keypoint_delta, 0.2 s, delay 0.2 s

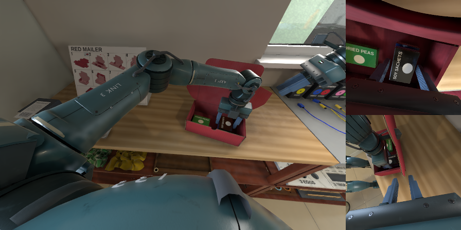R 402 238 361, -52 84 17, 37 4 93, 26. L 243 403 340, 0 100 1, 93 0 -38, 65. Base. Head 21 46. Camera 446, 0 72 70, 100 0 0

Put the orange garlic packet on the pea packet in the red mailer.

R500500500 L496455499
